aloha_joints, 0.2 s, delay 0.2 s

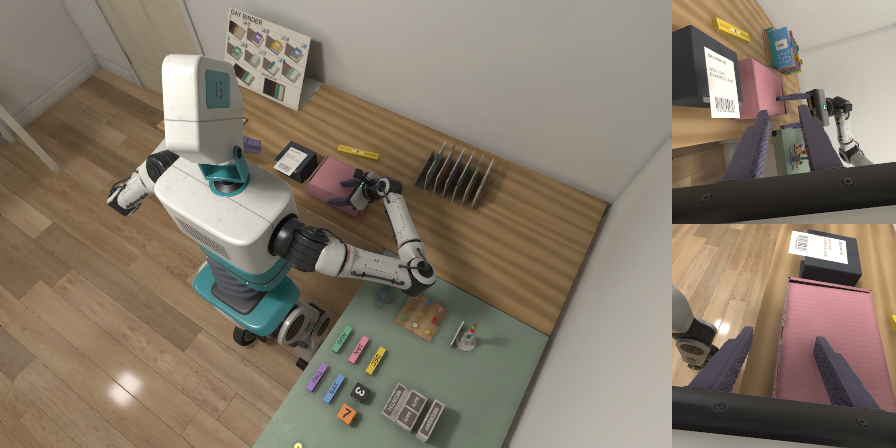R joints 40 52 -56 108 -80 57 -57, 400 -68 98, -2 77 -64, 100 4 1, 75. L joints -30 41 28 120 -61 66 11, 361 234 197, 43 -87 -23, -1 -26 96, 36. Torso joints 376. Base. Camera -302 -634 1382, 40 33 -86, 56 -83 -6
[-0.521, 0.722, 0.492, 2.101, -1.065, 1.155, 0.189, 0.28, 0.697, 0.904, -0.983, 1.890, -1.398, 1.000, -0.993, 0.59, 0.376, 0.000, 0.000, 0.000]

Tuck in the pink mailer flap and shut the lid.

[-0.530, 0.662, 0.370, 1.911, -1.011, 1.172, 0.202, 0.28, 0.699, 0.902, -0.985, 1.887, -1.398, 1.003, -0.991, 0.59, 0.376, 0.000, 0.000, 0.000]
